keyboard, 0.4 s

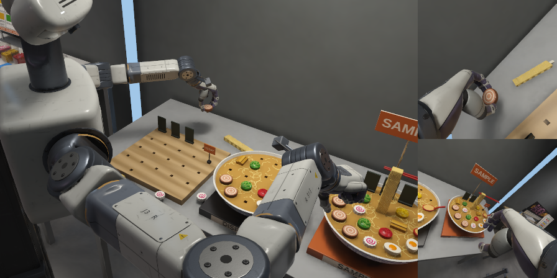R 308 577 614, 18 98 11, 85 -21 49, 35, tips 15 22 125, 24 71 125, 7 71 125, -10 40 66, -22 39 60. L 21 758 1360, 0 100 0, -73 0 -69, 35, tips 15 -21 124, 23 -72 125, 5 -71 125, -10 -43 56, -22 -42 50. Base. Camera 888, 2 56 83, 100 -3 0

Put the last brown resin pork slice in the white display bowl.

L> d19 r21 s86 e12 x15
